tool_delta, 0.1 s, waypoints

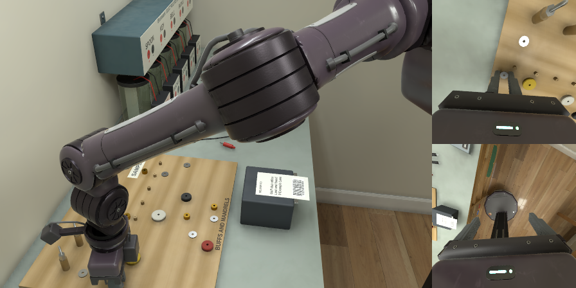R 462 313 857, 0 100 0, 95 0 30, 110. L -172 614 426, -1 100 0, -4 0 100, 18. Base. Camera 635, 1 58 82, 100 -1 0

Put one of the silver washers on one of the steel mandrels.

R501499500 L500500504499500501483 B500500499
